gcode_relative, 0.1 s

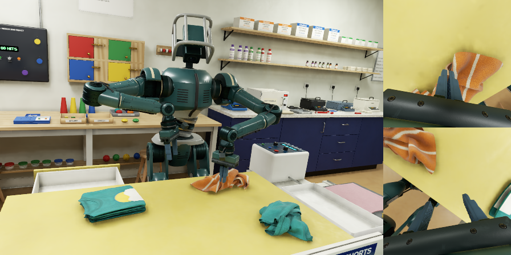R 297 -157 953, 11 16 -98, 76 -65 -2, 65. L 409 50 865, 1 0 -100, -81 -58 0, 3. Base. Camera 1398 -563 1368, -89 39 -23, 39 92 8

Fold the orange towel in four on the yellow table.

T1 G91 G1 X1.8 Y5.0 Z-5.7 A-0.5 B0.2 C0.4 S64.6
T2 G91 G1 X2.3 Y9.7 Z5.4 A0.2 B0.0 C-0.7 S0.3
